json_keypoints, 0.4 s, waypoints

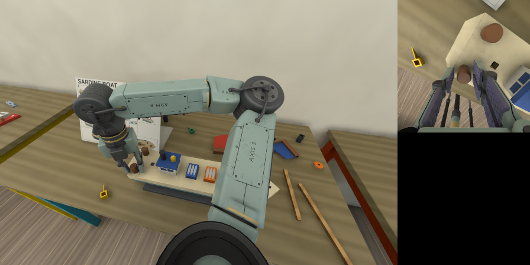R 449 288 917, -1 0 -100, 50 -87 0, 34. Base. Head 12 44. Camera 236 17 1334, 70 15 -70, 21 -98 0
{"arm": {"points": [449.8, 288.0, 1036.9, 435.5, 311.3, 917.0, 462.4, 264.3, 916.8]}, "base": [0.0, 0.0, 0.000], "head": [0.211, 0.769]}

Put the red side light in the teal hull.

{"arm": {"points": [456.9, 274.5, 1099.1, 444.0, 297.7, 979.0, 468.5, 249.4, 979.2]}, "base": [0.1, 0.1, 0.000]}
